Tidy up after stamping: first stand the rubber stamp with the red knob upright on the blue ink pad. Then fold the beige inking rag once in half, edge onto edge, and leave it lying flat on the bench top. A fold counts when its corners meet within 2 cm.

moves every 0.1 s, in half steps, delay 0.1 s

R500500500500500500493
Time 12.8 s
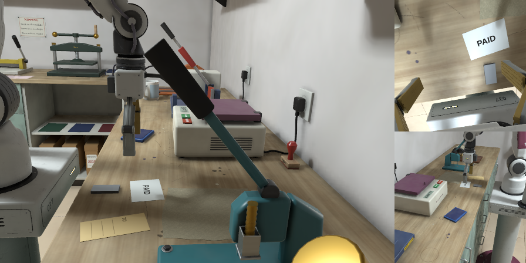C518 R462568433500600500510500401144

R513498500501500498500
R533492502501498496481
R566486504502496494500
R594478507502492491478
R617476510502490487500
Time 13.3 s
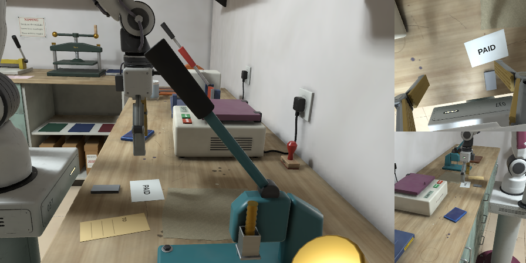C518 R469567433502600501512500401121

R628474512504490485485
R632474513504490485500
R634476514504490485485
R634478517502490484500
R636480521503490482486
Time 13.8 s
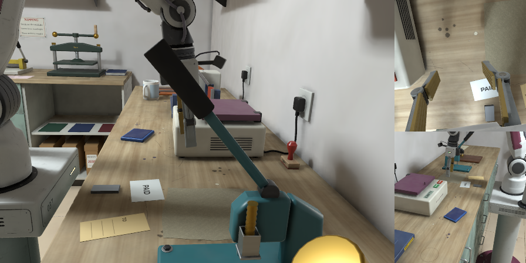C518 R498561436512599504519501402084

R635480523503490482500
R635482526505490484496
R635486530505490484500
R634490534505490484497
R631496538503490482500
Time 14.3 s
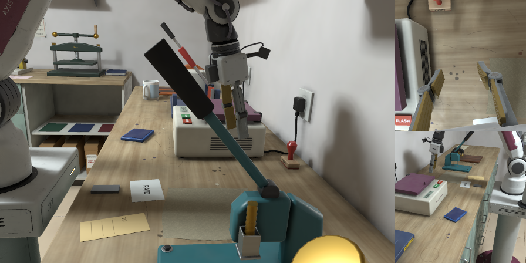C518 R525557441521597507526501404067

R629500544503490482497
R627506550505490484500
R623510556505490484500
R607516554504492485500
R585516550502494487500
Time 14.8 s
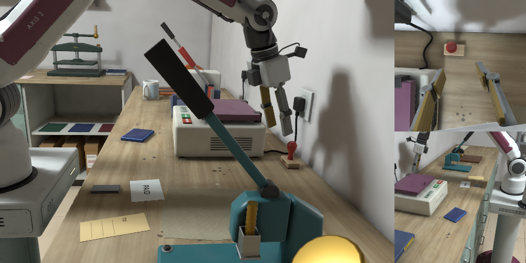C518 R556558452532594512535501406061

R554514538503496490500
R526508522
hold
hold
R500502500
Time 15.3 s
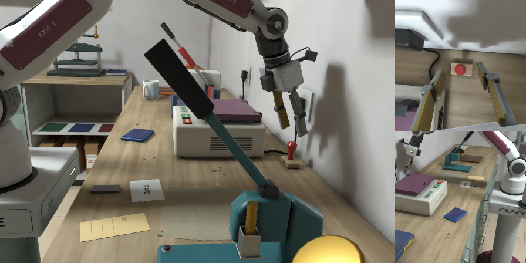C518 R565560458536592514537500407061

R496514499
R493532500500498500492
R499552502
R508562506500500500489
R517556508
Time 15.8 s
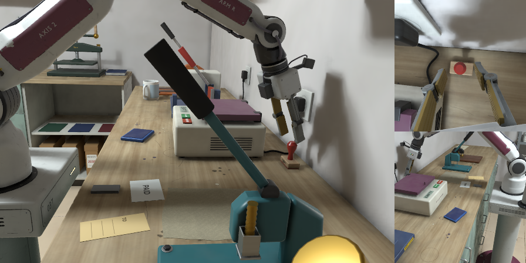C518 R564566458536592515538500407050

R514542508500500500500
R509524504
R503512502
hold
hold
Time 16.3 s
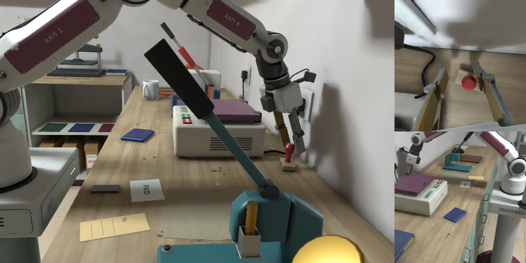C518 R567573459536592514537500407050

hold
hold
R498498499
R494484498
R488468493500500500504
R478442489
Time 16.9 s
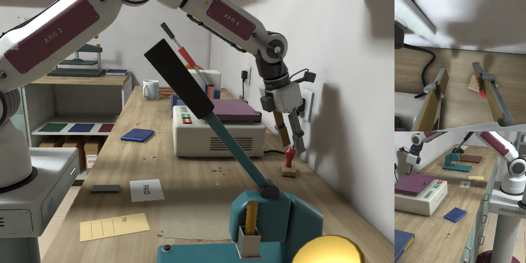C518 R566573459536592515537500407050

R468428479500500500508
R462440457
R462468434
R469496427
R478506439
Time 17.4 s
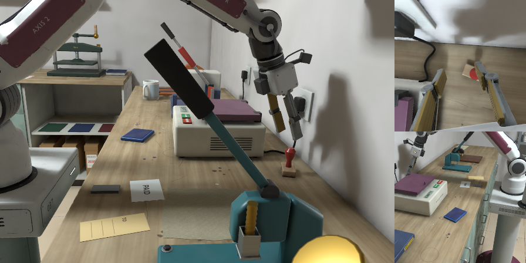C518 R560561452537592515537500407058

R489508462
hold
R498502496
hold
R500500500500502500500
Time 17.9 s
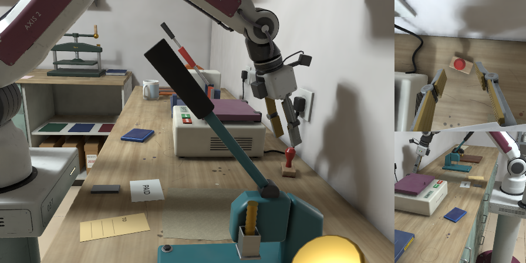C518 R557562444537592515537500407058

hold
hold
R506514502
R512528507500500500494
R518546509
R522550511499500502492
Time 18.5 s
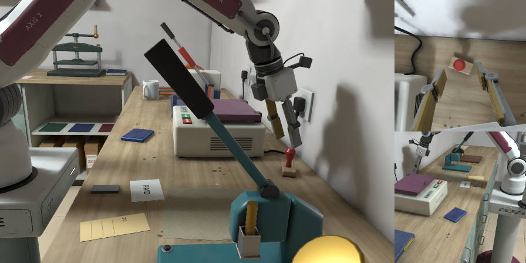C518 R557563444537592514537500407058

R518548509
R517536508
R509522504
hold
hold
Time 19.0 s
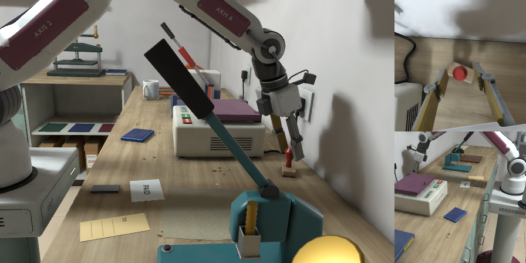C518 R561573446536592514537500407050

hold
hold
hold
R500500500500500500468
hold
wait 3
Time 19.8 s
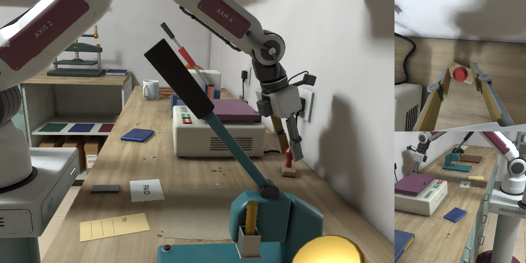C518 R562573446536592514537500407030

hold
R498488499
R496470499500498500500
R478448496
R452434494502496501500
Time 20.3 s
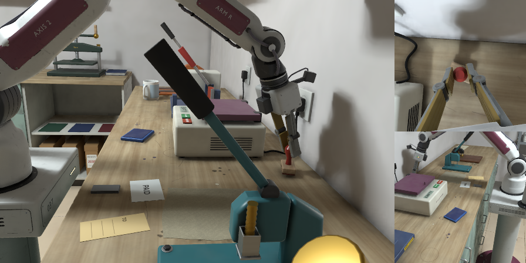C518 R561570446536592514537500407026

R420436490502496501500
R394454489500496500500
R376476486500496500500
R369490485500496500500
R369494485500494503500
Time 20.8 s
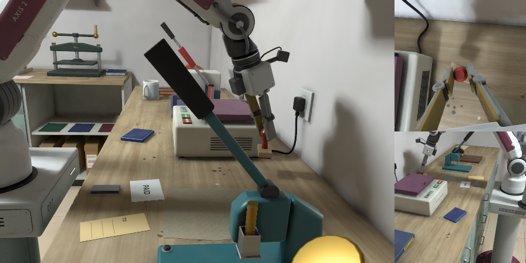C518 R541560443537592516540500408026

R368496487
R368496487500496503500
R368496487499496502500
R368496490499494502500
R369496495
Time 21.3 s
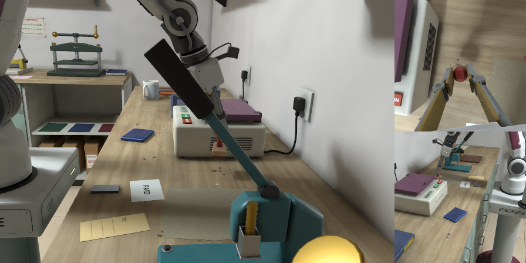C518 R512559440536592517543500410026

R369494502500496503500
R370496511500496503500
R372496525500494503500
R377498538
R384498556500494503500
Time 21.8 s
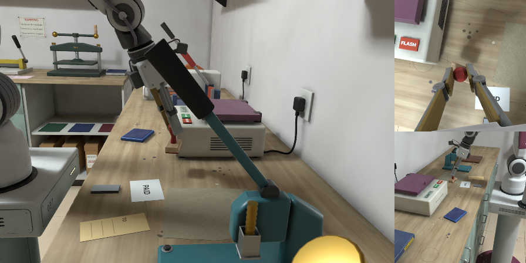C518 R483558442535592518546500411026

R395498571
R411498586502494501500
R429498596
R443500604502494501500
R456500617
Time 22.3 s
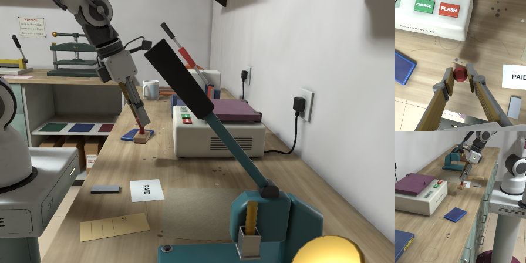C518 R462558459535592519548499413026

R466502627502494501500
R473502634
R476504637502494501500
R476506637
R477510632502494501500
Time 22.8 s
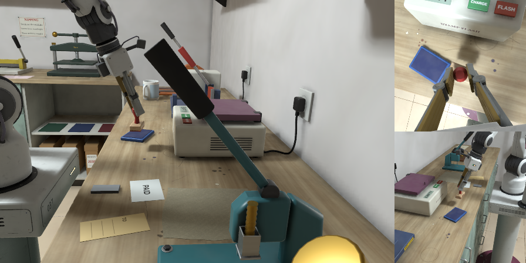C518 R455558486534592519552499414026

R481522620
R485536598502496501500
R490544567503496500500
R494540538
R498526516
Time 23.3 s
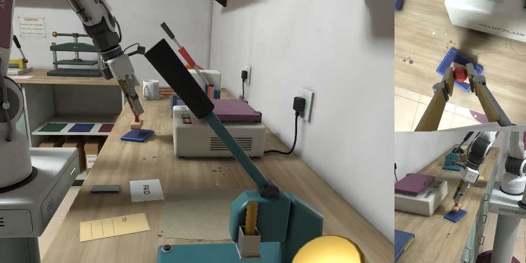C518 R451565507533592521554499416026

hold
hold
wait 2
R502506501
R500510500
R500514500
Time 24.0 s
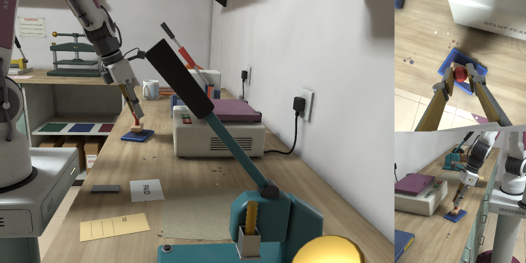C518 R451567508533592522554500416026

R500514500
R500514500
R500514500
R500514500
R500500500
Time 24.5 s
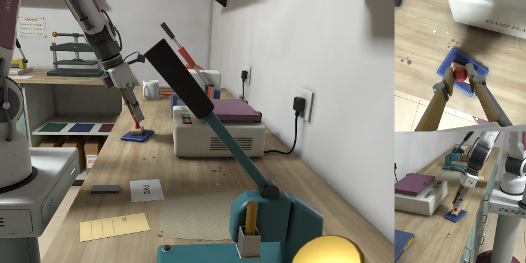C518 R451570509533592522554500416026

hold
hold
hold
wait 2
R498500499500500500522
hold
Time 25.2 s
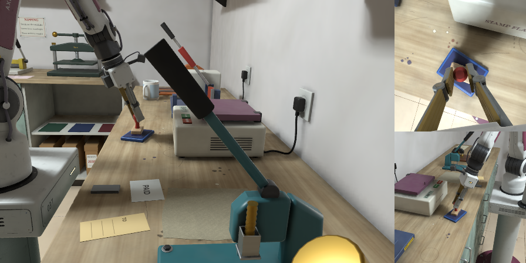C518 R451570509533592522554500416026

hold
hold
hold
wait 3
R494480495499502502500
R487458488499506504500
